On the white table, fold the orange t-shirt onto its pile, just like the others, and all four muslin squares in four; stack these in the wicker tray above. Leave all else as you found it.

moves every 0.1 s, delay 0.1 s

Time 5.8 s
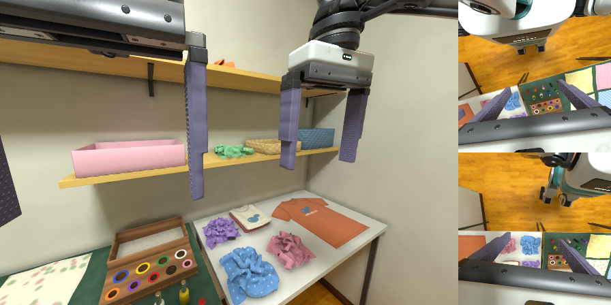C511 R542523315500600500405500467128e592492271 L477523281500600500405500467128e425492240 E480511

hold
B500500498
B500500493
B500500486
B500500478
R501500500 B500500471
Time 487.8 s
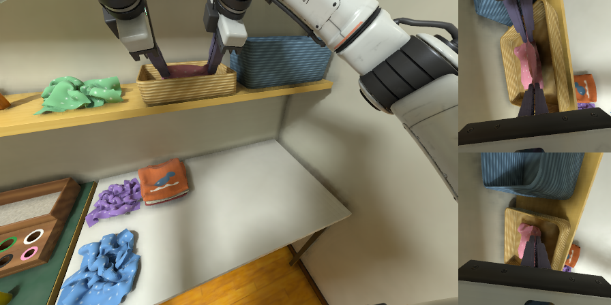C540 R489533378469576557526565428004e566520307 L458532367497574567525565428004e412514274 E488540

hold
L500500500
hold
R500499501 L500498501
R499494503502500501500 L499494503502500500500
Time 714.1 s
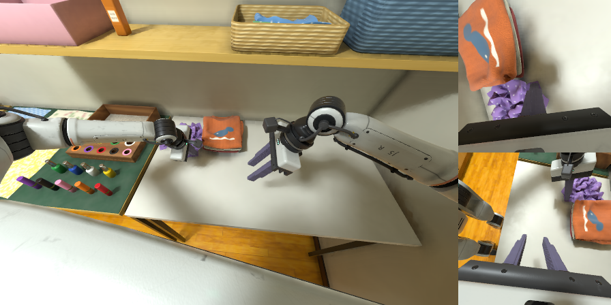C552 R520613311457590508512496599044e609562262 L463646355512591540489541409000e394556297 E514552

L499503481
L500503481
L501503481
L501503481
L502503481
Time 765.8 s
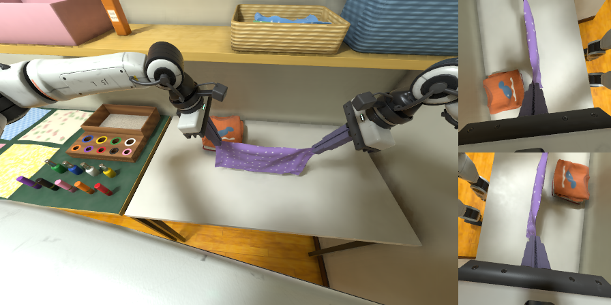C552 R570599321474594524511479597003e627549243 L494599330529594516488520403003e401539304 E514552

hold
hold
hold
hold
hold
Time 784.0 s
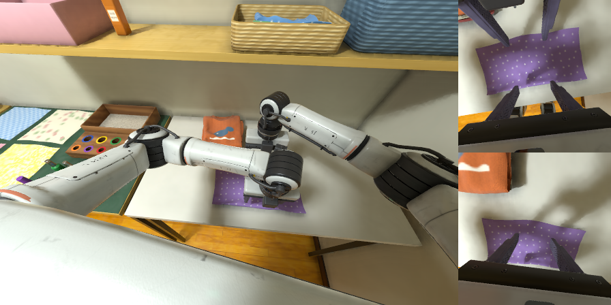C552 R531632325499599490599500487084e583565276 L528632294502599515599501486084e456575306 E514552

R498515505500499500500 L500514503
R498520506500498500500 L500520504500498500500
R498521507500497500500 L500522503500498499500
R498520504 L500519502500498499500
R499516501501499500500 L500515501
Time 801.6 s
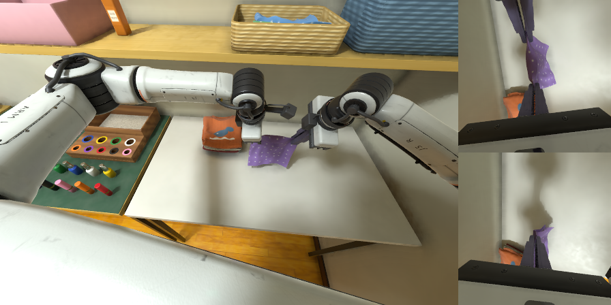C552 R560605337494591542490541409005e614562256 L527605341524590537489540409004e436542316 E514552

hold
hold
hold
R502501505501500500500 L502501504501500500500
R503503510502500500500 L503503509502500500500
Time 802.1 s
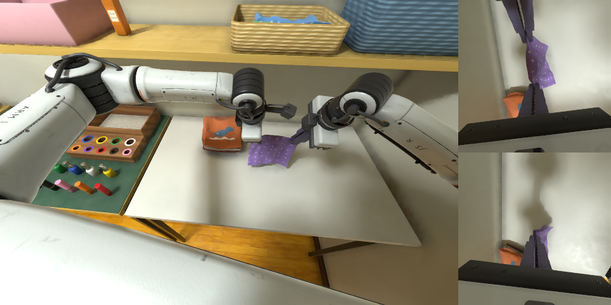C552 R560605337494591542490541410005e614562256 L528605341524590537489541409004e436542316 E514552

R503505511503500500500 L504505512503500500500
R503506510503500499500 L503506511504500500500
R502508506502500499500 L502508505
R501509501502500500500 L500509500
R500509496 L500509497
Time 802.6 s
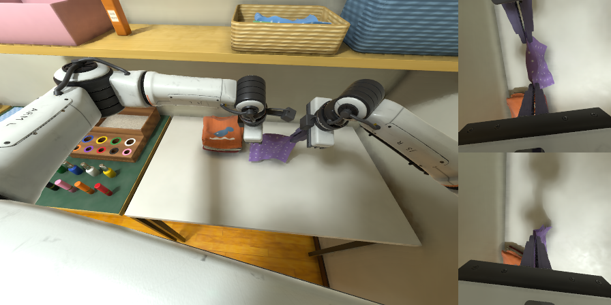C552 R561608342495589545490545411005e613564256 L529608345524588541490545411004e438544316 E514552

R500508494500500500500 L499508494
R499507490499500500500 L499506490
R498505487 L498505487499500500500
R499504485499500500500 L498505485
R499505483 L498505484
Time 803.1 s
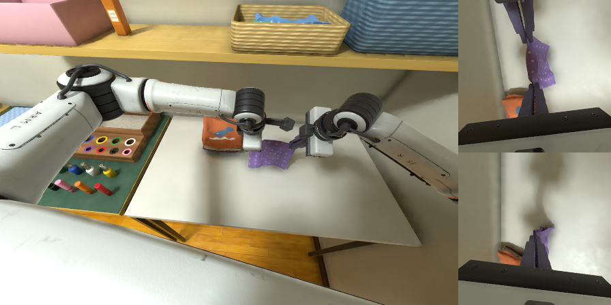C552 R561612337495589546490545411005e615566253 L529612340524588541490544411004e438546315 E514552

R498505482499500500500 L498505483
R498505482 L498505482
R498506482 L498506481
R498507481 L498507481
R498509481 L498509480e502502500
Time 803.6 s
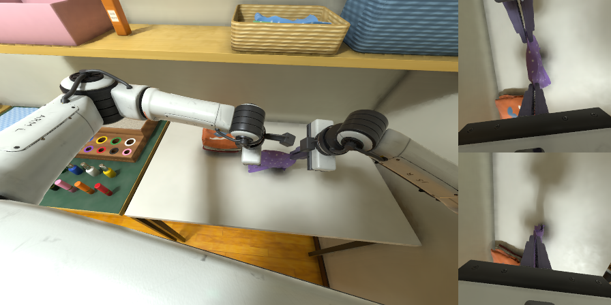C552 R560615327495589545490544411005e618568248 L527615331524588541490544411004e437548315 E514552

R498512481 L498512480
R498514482 L498514482
R498516482 L498516482
R498518483 L498518483
R498519484e504504489 L499519484
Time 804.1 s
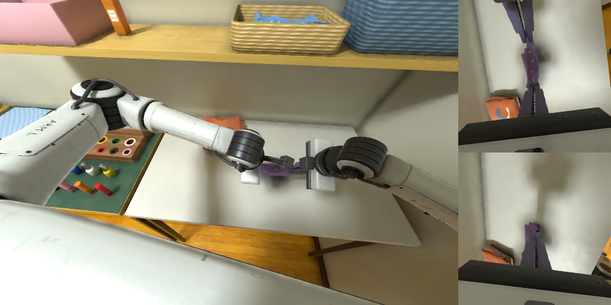C552 R559622318495589545490544411005e621571241 L526621321524588541490544411004e439552315 E514552

R499521485 L499520486
R499521486 L498520486
R498520487 L498520486
R499518488 L499519488
R499518488 L499518488
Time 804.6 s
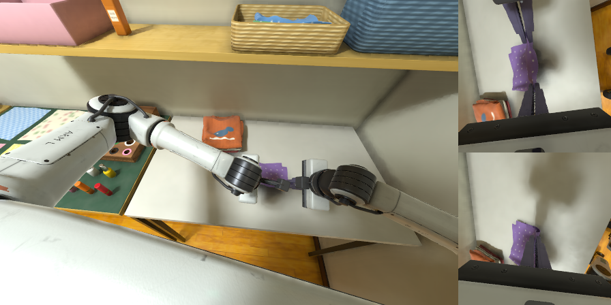C552 R558634309495589545490544411005e622575235 L525634312524588541490544411004e441559313 E514552

R499517489 L499516489
R499513492 L499513492
R499508495 L499509495
R500504497 L499505497
hold
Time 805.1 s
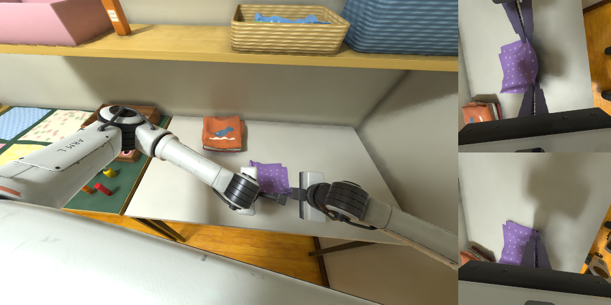C552 R557640305495589545490544411005e622577231 L525640308524588541490544411004e442565311 E514552

hold
hold
R500496504 L500495504
R500490508 L500489508499501500500
R500484511499500500500 L501484511
R500479513e500490513 L501479513
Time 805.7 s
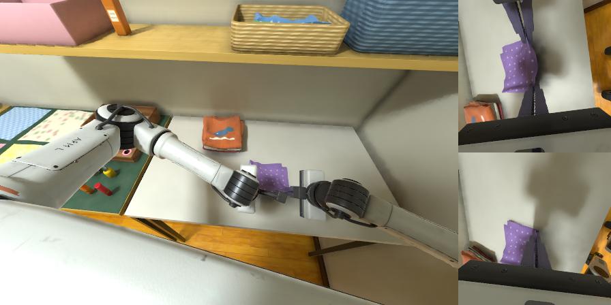C552 R557639306495589545490544411005e621577232 L525638309524588540489543411004e441563312 E514552

R501476513e500488514 L500476513
R500474513499500500500 L500474513499500500500
R500472512 L500472513
R500470511 L500470512
R499468511501500500500 L499468511501499501500
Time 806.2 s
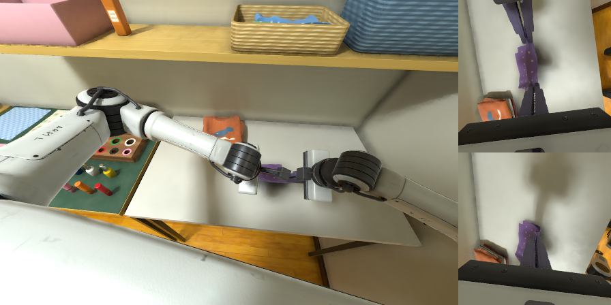C552 R557627312495590543490543410005e621572239 L525627316524589539489542410004e438554314 E514552

R499465511 L499466511
R499463510501500500500 L499464510502500500500e498477502
R499462510502500500500 L499462510e495474502
R499460509e499482514 L499460509e496477501
R499459507502500500500 L499459508502500500500
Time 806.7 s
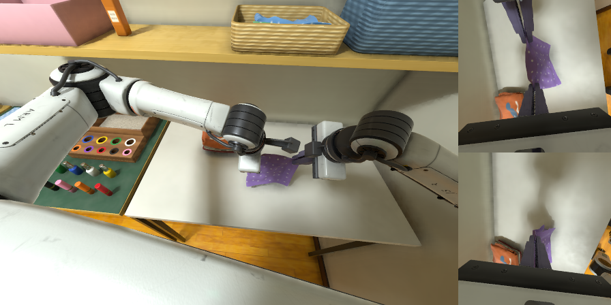C552 R557608318495589545490544411005e620565247 L525608322524588541490544411004e436543315 E514552

R499457507504501500500 L499457508504500500500
R499457506506500499500 L499457507506500500500
R499454507507500499500 L499455506507500499500
R499453506507500499500 L500453505508500499500
R499452505507500499500 L500452506508500500500
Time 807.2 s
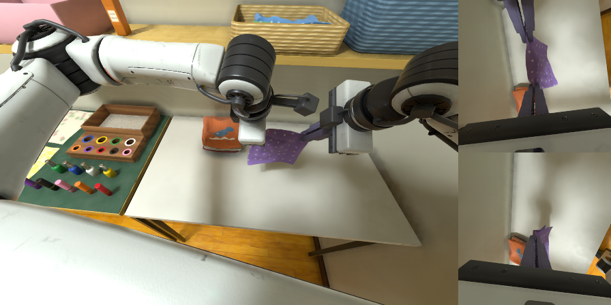C552 R556581322495585553490552415005e619555253 L524581326525584548490551415004e435530315 E514552

R499452505507500499500 L499451506507500500500
R499451505507500499500 L499451505507500499500
R499451506507500499500e496475508 L499451506508500499500
R499451506508500500500e496473507 L499451506508500499500
R500450506508500500500 L500450506508500499500
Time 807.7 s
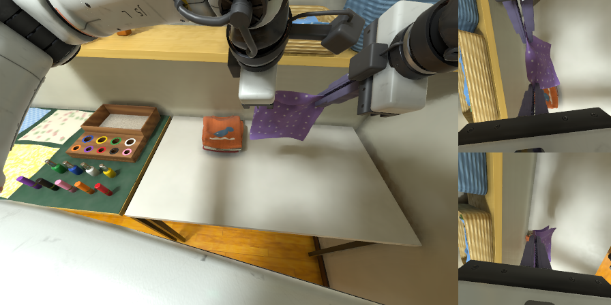C552 R556554325497577564492563423005e617543259 L524554329527576559491563423004e436517312 E514552

R499448506508500499500e497469502 L500448506508500499500
R499447506509500499500e497463498 L499446506509500500500
R499445506509500499500 L499445506509500499500
R500444506509500499500 L500444507509499499500
R500446507510500499500 L500446508510500499500
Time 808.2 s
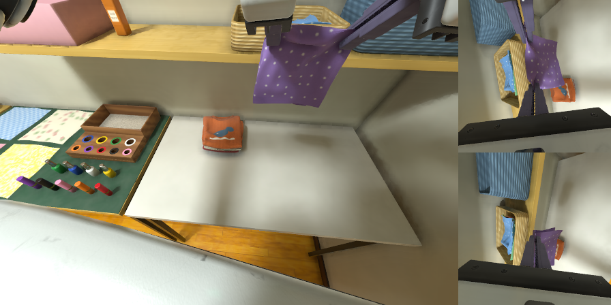C552 R555525329498566575493575434005e614525260 L523525332528566570492574433004e436503307 E514552

R499449507510500499500 L500449507510500499500
R499454508509500499500 L499455508510500499500
R499460510509500499500 L499461510510500499500
R499468514511500499500 L499468515511500498500
R500474520513500499500 L499474520512500498500
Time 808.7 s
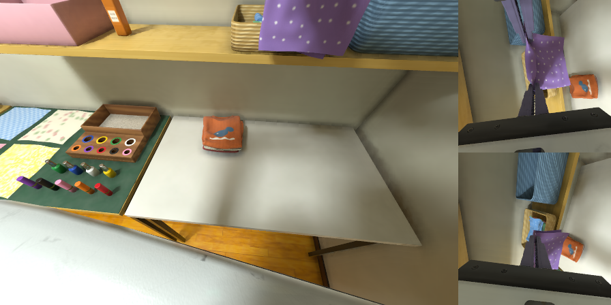C552 R555498333499553585494585447005e609514261 L523498337529552580493585447004e438494301 E514552

R500478529514500499500 L500478529513500499500
R500481536513500499500 L500480537514500498500
R500486539513500499500 L500486540513500498500
R500491538512500499500 L501491538511500499500
R501495535508500499500 L502495535508500499500
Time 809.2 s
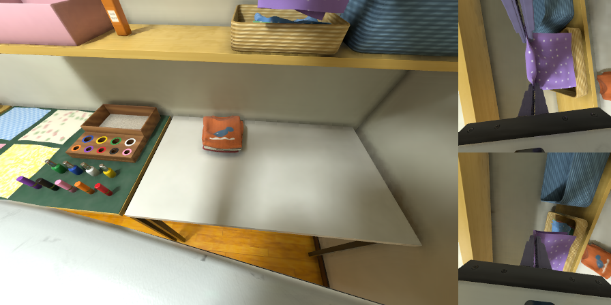C552 R555487347500534594496594467005e606515263 L523487351530533590496594466004e435495302 E514552

R502498533505500500500 L502499533505500499500
R502500532504500500500 L501500532503500499500
R502501532503500500500 L501500532503501500500
R502501532503500500500e491501507 L502500531503501500500
R502501530503500500500 L502502530503500499500
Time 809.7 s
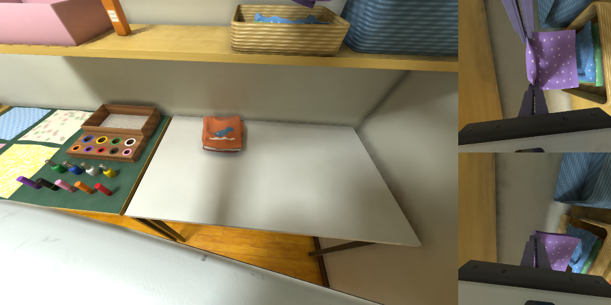C552 R556485366501522597497597478005e602519268 L524485371530523593497597477004e435500305 E514552

R502501523 L502502523
R501501516502500500500 L502501516502500500500
R501500507 L501500507
hold
L500499499
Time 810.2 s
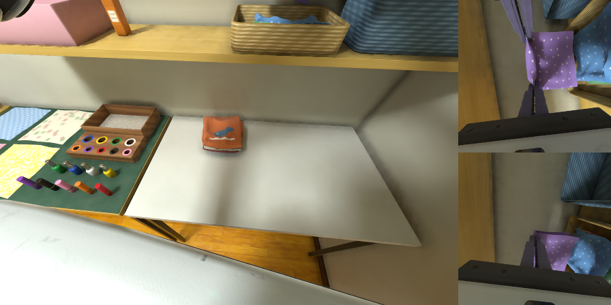C552 R557486379501519598498598481005e598520271 L525486384530519593498598481004e438503307 E514552

R500500500
hold
hold
hold
hold
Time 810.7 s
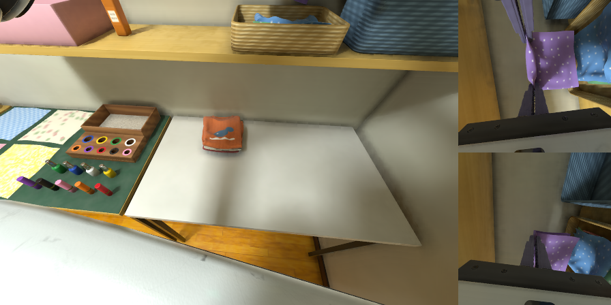C552 R557486379501518598498598482005e598520271 L525486384530519593498598481004e437503307 E514552

hold
hold
hold
hold
hold
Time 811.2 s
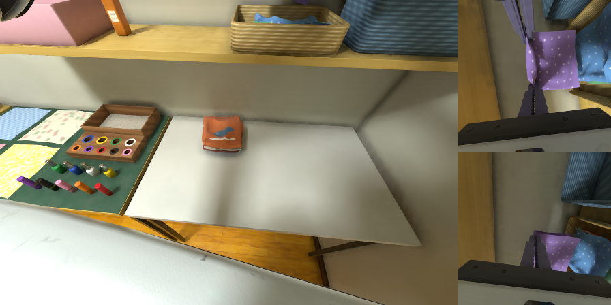C552 R557486379501518598497598482005e598520271 L525486383530519593498598481004e437503307 E514552

hold
hold
hold
hold
hold
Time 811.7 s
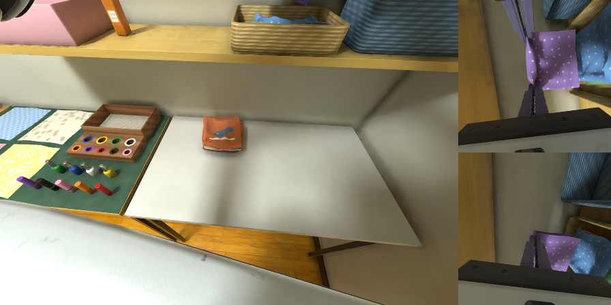C552 R557486379501518598498598482005e598520271 L525486383530519593498598481004e437503307 E514552

hold
hold
hold
hold
hold
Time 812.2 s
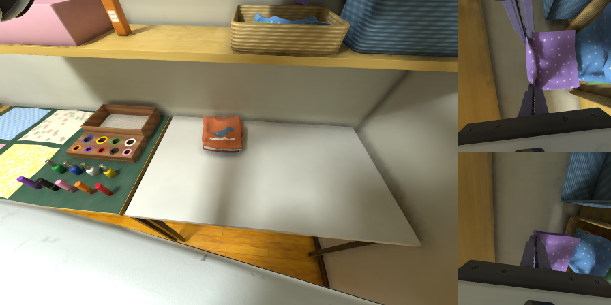C552 R557486379501518598498598482005e598520271 L525486383530519593498598481004e437503307 E514552

hold
hold
hold
R501501505 L501501506
R501501512499500500500 L501502512
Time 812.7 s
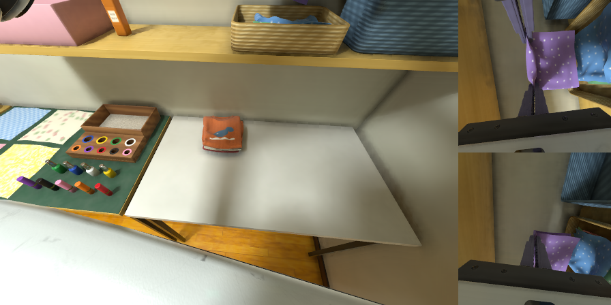C552 R557486379501518598498598482005e598520271 L525486383530519593498598481004e437503307 E514552

R501503518 L502503517499500500500
R502504520 L502504520
R502504520500500500500 L502504520
R503504519499500500500 L502505520500500500500
R502505519 L502505520499500500500
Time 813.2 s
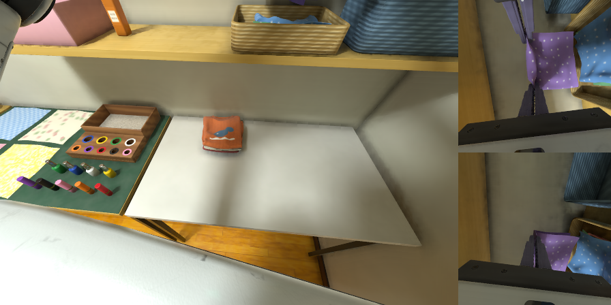C552 R558487389501520598497598480005e593519274 L527488393530521593498598479004e441505308 E514552

R502505519499500500500 L502506519499500500500
R502506517498500500500 L502506518499500500500
R501506515498500500500 L501507515498500500500
R501509510497500500500 L501509509497500501500
R500511504496500501500 L501511504496500501500
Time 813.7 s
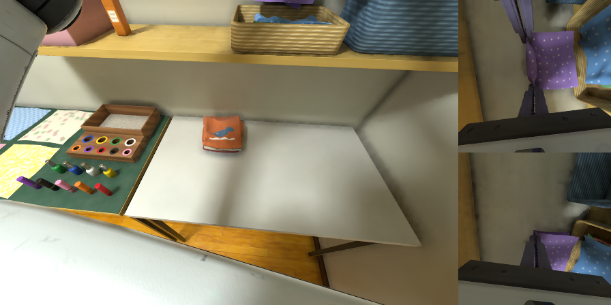C552 R560491399501524597498597477005e585518277 L528491403530524592497597476004e447507308 E514552

R500513501495500501500 L501513502494500500500
R501515500493500501500 L499514500493500501500
R500514495491500501500 L499513495492500501500
R498510490491500500500 L499512490491500501500
R498510486491500501500 L498510485490500501500
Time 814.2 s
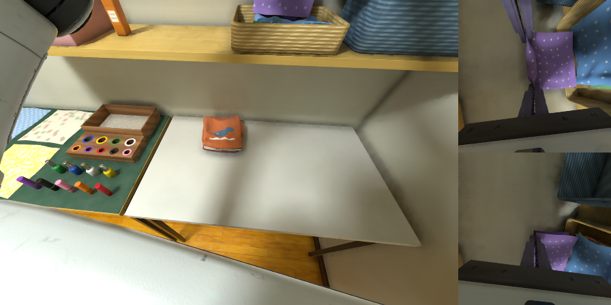C552 R560498399500535594496594465005e582516278 L528498403530535589496594465004e450507308 E514552

R498511483490500501500 L498511483490500501500
R499512483490500501500 L498512483491500501500
R499513483491500501500 L498513483491500501500
R499515483491500501500 L498514483491500501500
R499515483491500501500 L498515483491500501500
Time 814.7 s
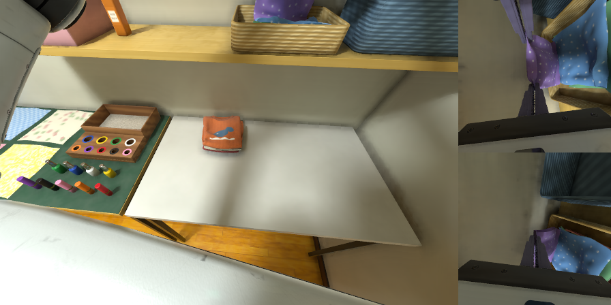C552 R559504391499549587494587451005e583515277 L527504395529549582494587451004e449506308 E514552

R498516483491500501500 L498516483491500501500
R498517483491500501500 L498516483491500501500
R498517483492500500500 L498516482492500501500
R498516482493500500500 L498517482492500501500
R498516482493500501500 L498517482493500501500
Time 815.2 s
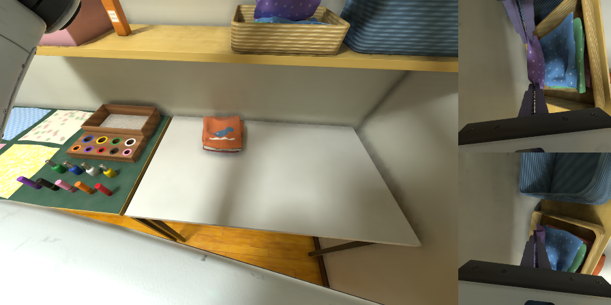C552 R557513381498564577493577436005e586516276 L526513385528563572492577436004e446507308 E514552

R499516483493500501500 L498516483494500501500
R499515484495500500500 L498515485495500501500
R498513486 L499513487
R499512488500500500500 L499511488500500500500
R499510490501500500500 L499510489501500500500
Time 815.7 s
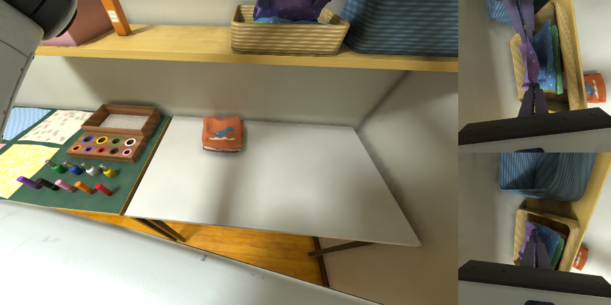C552 R556521372498570571492571430005e592520275 L525522376527570566491570429004e443509310 E514552

R499507493 L499508493501500500500
R499505496500500500500 L499505496
R500502498
L500501499500500500500
R500500500
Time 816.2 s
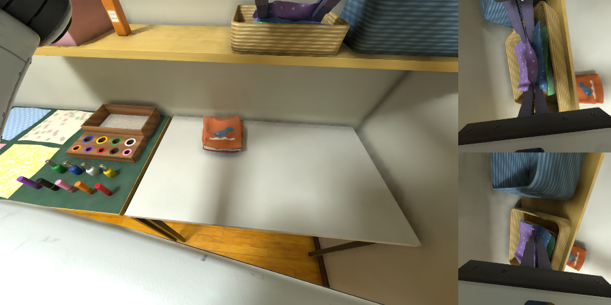C552 R556525368498569572492572431005e596524274 L524525372527569567492572431004e439511310 E514552

R500500500
hold
hold
R500502498501500500500 L500501499501500500500
R500504497502500500505 L500503497502500500514
R500503498 L500503497501500500506
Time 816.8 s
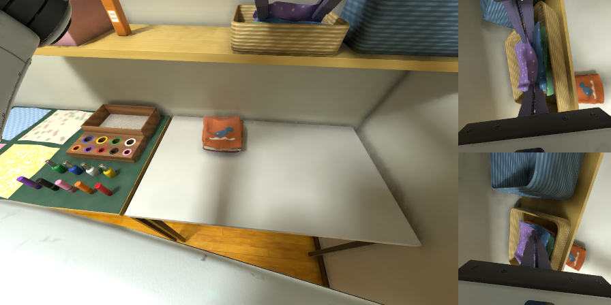C552 R556526368498568573492573432005e596524273 L524526372527568568492572432004e439511310 E514552

R500501499
hold
R500500500500500500497
hold
L500500500500500500497
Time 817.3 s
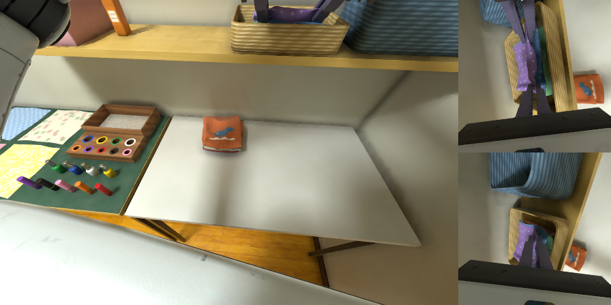C552 R556526367498568573492573432009e597525273 L524526371527567569492573432009e438511310 E514552

hold
R500500500500500500511 L500500500500500500511
hold
hold
hold
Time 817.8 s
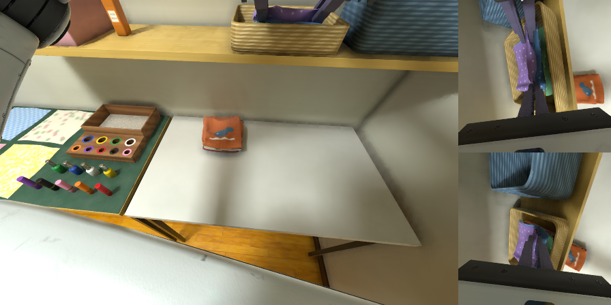C552 R556526367498568573492573432015e597525273 L524526371527567569492573432004e438511310 E514552

hold
hold
R500499499
R500498498 L500498498
R500497496 L500497496
R499496493 L499495493
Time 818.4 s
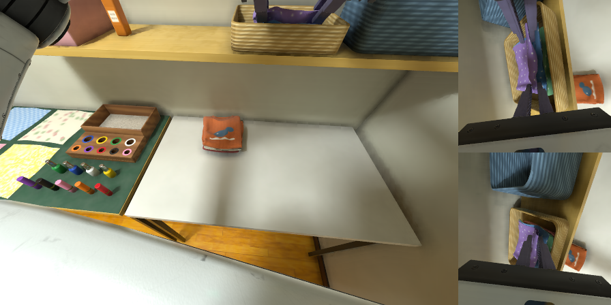C552 R556526367498568573492573432015e598525273 L524526371527567569492573432015e438511310 E514552

R499494492 L499494492
R499493491 L499493491
R499492491 L499492490
R499491490 L499491490
R499490489 L499490490
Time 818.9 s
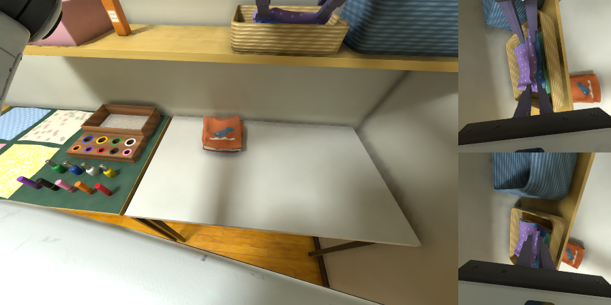C552 R556522363498568574492573432015e599524272 L523522366528567569492573432015e438509310 E514552

R499489488 L499489488
R499488488500500500509 L499488487500500500509
R499487486 L498486486
R498485484 L498485485
R498484483 L498485483
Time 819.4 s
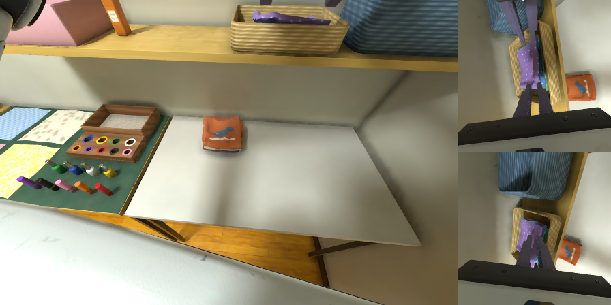C552 R555517357498568574492573432015e600520270 L523517361528567569492573432015e437505308 E514552

R498484483 L499484482
R498487485 L499487485
R499491489 L499491490
R500495495 L499496495
hold
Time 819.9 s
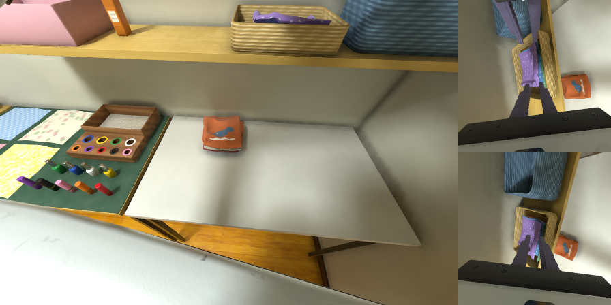C552 R554508347498568574492573433024e600516269 L522509352527567569492573432024e438500305 E514552

hold
hold
R500498493501500500509 L498497494501500500508
R500495486502500500525e509494491 L495494487502500500524
R501493478502500500500e513492487 L491492479502500500500
